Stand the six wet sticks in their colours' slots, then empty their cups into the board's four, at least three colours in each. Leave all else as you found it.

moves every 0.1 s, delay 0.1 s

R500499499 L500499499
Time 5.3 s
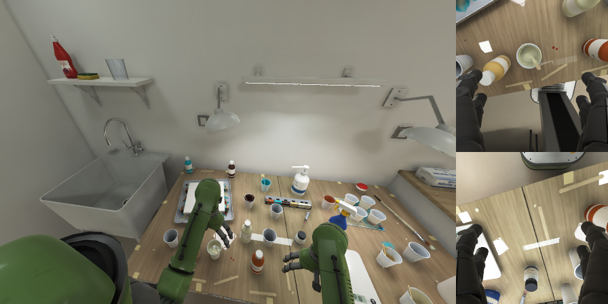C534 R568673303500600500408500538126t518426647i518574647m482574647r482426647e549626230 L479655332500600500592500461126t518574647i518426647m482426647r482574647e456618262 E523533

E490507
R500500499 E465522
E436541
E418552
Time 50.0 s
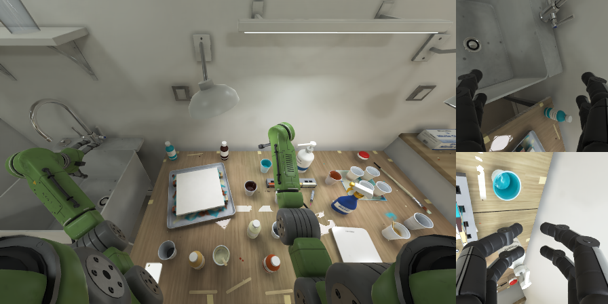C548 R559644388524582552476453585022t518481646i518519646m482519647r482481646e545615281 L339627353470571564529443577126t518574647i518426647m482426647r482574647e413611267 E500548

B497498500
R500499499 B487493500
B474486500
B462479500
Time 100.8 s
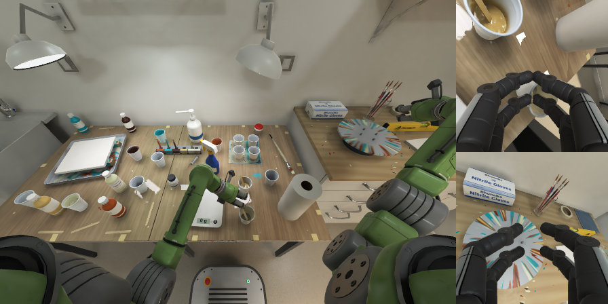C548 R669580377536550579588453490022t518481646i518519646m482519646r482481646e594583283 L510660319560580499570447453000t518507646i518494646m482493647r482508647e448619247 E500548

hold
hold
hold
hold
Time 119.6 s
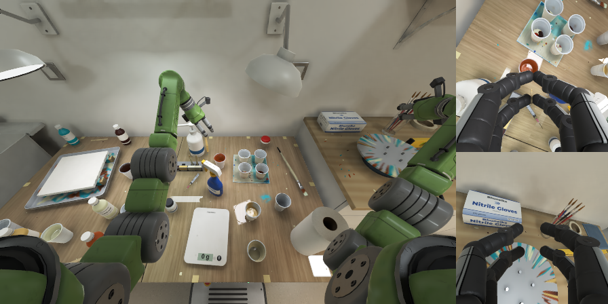C548 R670578376536550579588453490022t518481646i518519646m482519646r482481646e594581282 L465616388542591503541484410000t518507646i518495646m482493646r482507647e440580312 E500548

L444500498505511500500
L446500492505511500500
L452500488505511501500
L455502482504511501500
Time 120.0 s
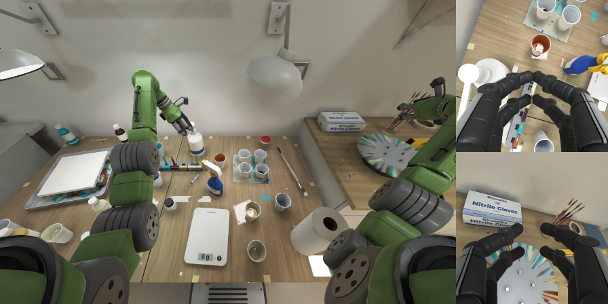C548 R670578376536550579588453490022t518481646i518519646m482519646r482481646e595581282 L442616387542591502525491404000t518507646i518495646m482493646r482507647e429578311 E500548

L452506475504512500500
L453513471505513500500
L458523470505512500500
L470533476503509500500e489518485
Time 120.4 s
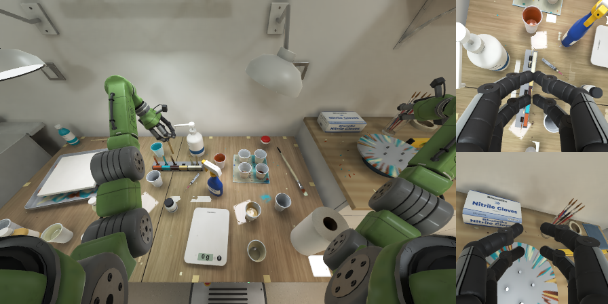C548 R670578376536550579588453490022t518481646i518519646m482519646r482481646e595581282 L420622375542591502505499400000t518507646i518495646m482493646r482507647e420583304 E500548

L485539487501505500500
L495537495
L499528498e500517500
L500515499e501507500
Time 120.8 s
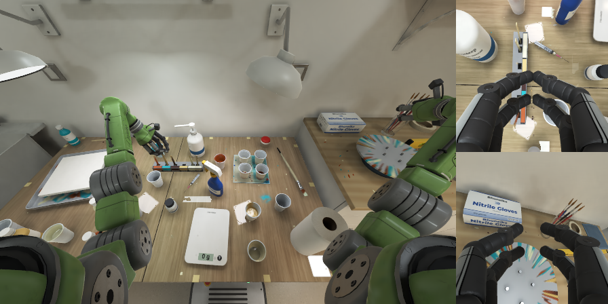C548 R670579376536550579588453490022t518481646i518519646m482519646r482481646e595582282 L416637372543590500500500400000t518507646i518495646m482493646r482507647e419592301 E500548

L500506498
hold
hold
hold
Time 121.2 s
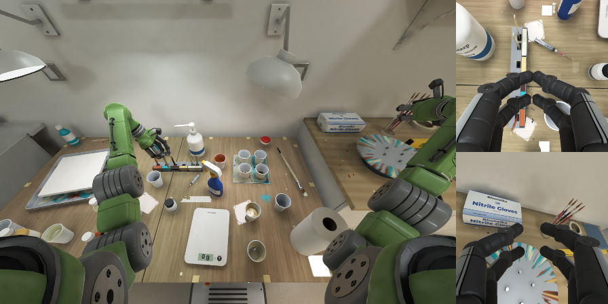C548 R670579376536550579588453490022t518481646i518519646m482519646r482481646e595582282 L416639372542591500501500400000t518507646i518495646m482493646r482507647e419592301 E500548

hold
hold
R499499499
hold
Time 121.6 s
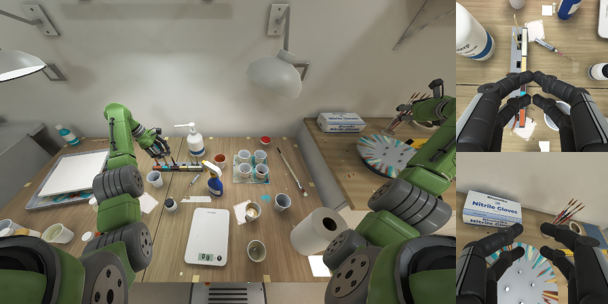C548 R670579376536550579588453490022t518481646i518519646m482519646r482481646e595582282 L416639372542591500501500400000t518507646i518495646m482493646r482507647e419592301 E500548

hold
hold
hold
L511499503
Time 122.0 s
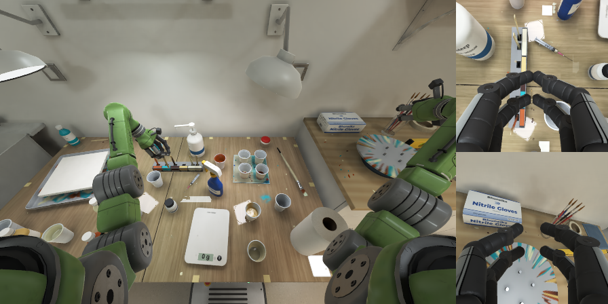C548 R670579376536550579588453490022t518481646i518519646m482519646r482481646e595582282 L416639372542591500501500400000t518507646i518495646m482493646r482507647e419592301 E500548

L524499508
L533500511
L536501513
L528503515
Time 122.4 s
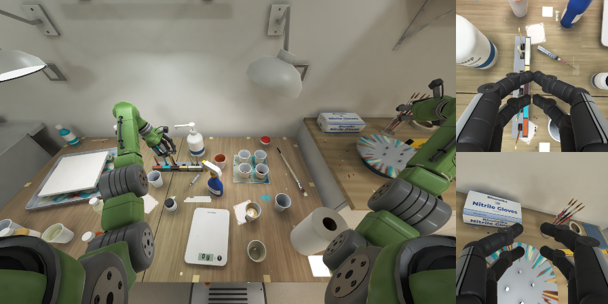C548 R670579376536550579588453490022t518481646i518519646m482519646r482481646e595582282 L429640377542591500501500400000t518507646i518495646m482493646r482507647e425593303 E500548

L517506515
L507512510
L501515504501500500500
L499517500
